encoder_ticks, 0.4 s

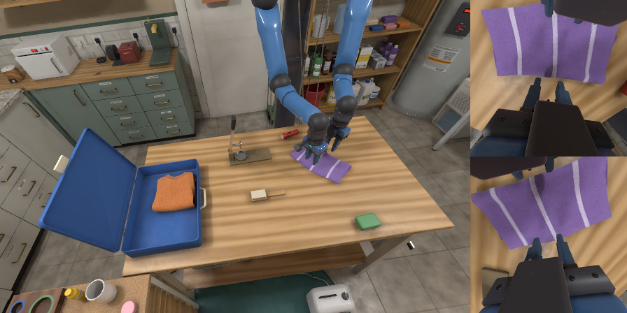R joints -12 25 73 4 -99 -106, 574 -97 57, -2 7 -100, 88 48 2, 32. L joints -23 16 87 3 -97 -37, 515 14 57, 7 -9 -99, -88 -48 -2, 32. Torso joints 777. Base. Camera 1167 -462 837, -66 2 -75, 13 99 -8
1916,2336,2884,2096,925,839,32,1781,2235,3033,2083,943,1624,32,777,0,0,2048

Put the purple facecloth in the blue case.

1900,2372,2798,2089,954,721,32,1753,2255,2978,2079,982,1778,32,777,0,0,2048
